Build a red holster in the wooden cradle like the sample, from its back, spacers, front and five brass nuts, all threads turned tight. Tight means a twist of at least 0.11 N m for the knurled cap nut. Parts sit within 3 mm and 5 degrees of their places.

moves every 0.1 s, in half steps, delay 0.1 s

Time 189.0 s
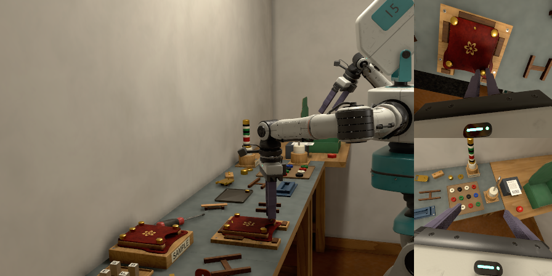C510 R636558750457582538566500575128e718552745 L544619571500600500505500600016e587541510

L501502499500608500500
L500502500500608500500
L501502499500608500500
L501502499500608500500
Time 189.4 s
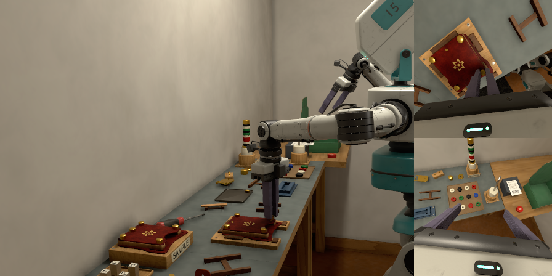C510 R636558750457582538566500575128e718552745 L544619571500600500577500563016e586542509

L501502499500608500500
L501502499499608501500
L500502500499608501500
L500502500500608500500
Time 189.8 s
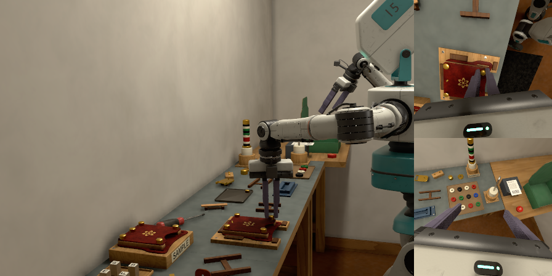C510 R636558750457582538566500575128e718552745 L544619571500600500599500485016e586541509

L500502500500608500500
L501502499500608500500
L500502497500608500500
L499502499500608500500
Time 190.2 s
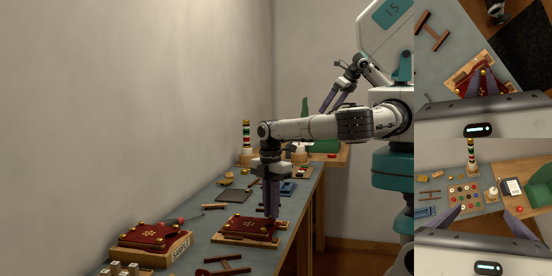C510 R636558750457582538566500575128e718552745 L544619571500600500556500417016e586541509

L500502500499608501500e499506501
L500502500499608501500
L500502500500608500500
L500502500500608500500
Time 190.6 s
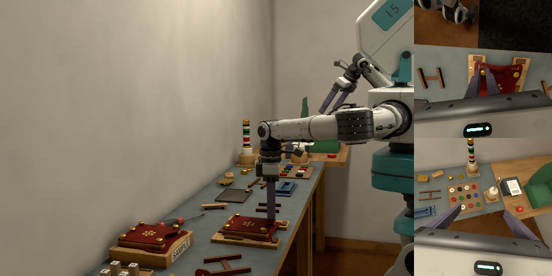C510 R636558750457582538566500575128e717553745 L544619571500600500476500403016e586541510

L500502500500584500500
L500502500500540500500
hold
hold
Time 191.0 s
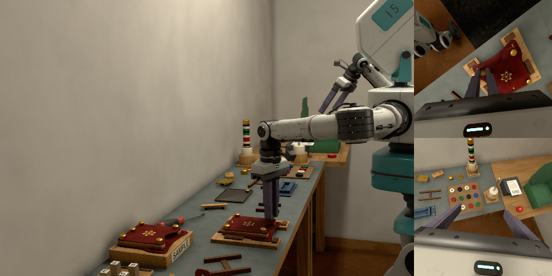C510 R636558750457582538566500575128e717553745 L544619570500600500426500433016e586541509

L500502500500502500511
L500502500500496500500
L500502500500454500500
L500502500500412500500
